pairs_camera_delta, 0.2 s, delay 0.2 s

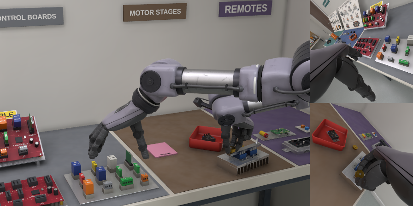R 227 133 1344, -4 95 32, 66 -22 72, 18, tips 14 30 123, 22 64 125, 5 62 125, -12 43 56, -28 40 51. L -80 116 1061, -2 95 32, 99 7 -16, 96, tips 15 12 123, 26 -105 124, 5 -106 125, -16 -106 122, -40 -102 103. Base. Camera 1483, 2 -95 -32

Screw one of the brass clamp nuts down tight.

R: position x=+0 y=-1 z=-2 rotation rx=-0.9 ry=+30.4 rz=+9.5 grip=-14 thumb thumb_x=+1 thumb_y=+5 thumb_z=-1 index index_x=+0 index_y=-2 index_z=-1 middle middle_x=+0 middle_y=-3 middle_z=-1 ring ring_x=+0 ring_y=+0 ring_z=+0 little little_x=+0 little_y=+0 little_z=+0 | L: position x=+0 y=+0 z=+0 rotation rx=+0.0 ry=+0.0 rz=-0.1 | base forward=+0 left=+0 turn_left=+0.0
